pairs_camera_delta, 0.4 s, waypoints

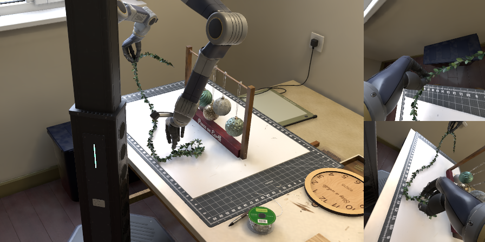R -34 79 1686, -2 87 48, -28 -47 84, 21, tips 15 29 124, 21 65 125, 4 65 125, -13 65 122, -28 68 110. L -220 -293 2185, 13 89 43, 88 10 -46, 0, tips 15 -41 124, 22 -52 126, 6 -52 126, -12 -47 122, -28 -49 109. Camera 1088, 3 -86 -51

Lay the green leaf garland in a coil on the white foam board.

R: position x=-1 y=-1 z=+1 rotation rx=+0.1 ry=+37.3 rz=+22.1 grip=+1 thumb thumb_x=+0 thumb_y=+0 thumb_z=+0 index index_x=+0 index_y=+0 index_z=+0 middle middle_x=+0 middle_y=+0 middle_z=-1 ring ring_x=+0 ring_y=+0 ring_z=+0 little little_x=+0 little_y=+0 little_z=+0 | L: position x=+0 y=+0 z=-1 thumb thumb_x=+5 thumb_y=-39 thumb_z=-24 index index_x=-3 index_y=+24 index_z=-12 middle middle_x=-1 middle_y=+12 middle_z=-7 ring ring_x=+0 ring_y=+0 ring_z=+0
